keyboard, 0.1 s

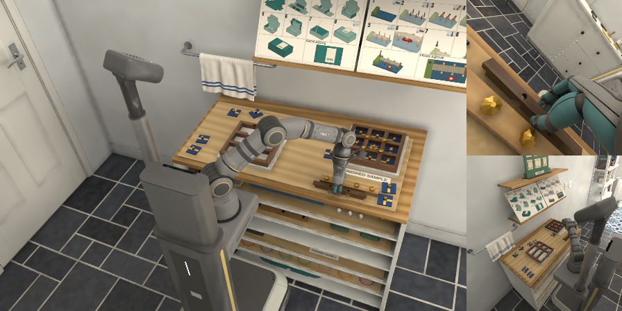R 280 1308 1154, 6 99 13, -42 14 -90, 14, tips 12 24 105, 17 51 105, 3 51 105. Base. Camera 1341, -7 68 73, 99 11 0

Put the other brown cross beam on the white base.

> a1 r10 w1 x14
